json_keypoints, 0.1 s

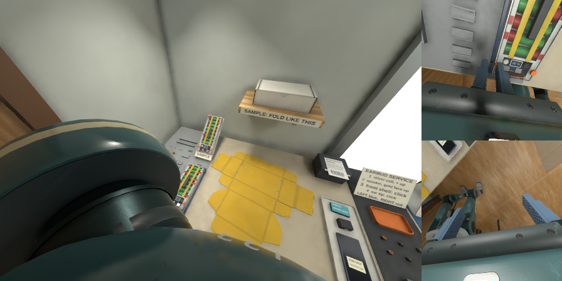R 282 -397 399, 0 0 -100, 0 -100 0, 110. L 151 408 52, 1 0 -100, 43 -90 1, 16. Base. Head 47 41. Camera 85 58 612, 51 55 -66, 73 -68 0
{"right": {"points": [282.4, -397.4, 519.3, 282.5, -332.0, 399.5, 282.4, -462.0, 399.1]}, "left": {"points": [149.7, 408.1, 171.9, 158.8, 391.9, 52.1, 143.6, 424.3, 51.9]}, "base": [0.0, 0.0, 0.000], "head": [0.819, 0.720]}

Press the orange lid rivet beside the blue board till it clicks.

{"right": {"points": [283.7, -394.6, 520.0, 283.6, -329.6, 400.1, 283.6, -459.6, 400.0]}, "left": {"points": [150.0, 409.0, 156.0, 158.2, 392.5, 36.1, 142.7, 425.2, 36.0]}, "base": [0.0, -0.2, 0.000], "head": [0.818, 0.720]}
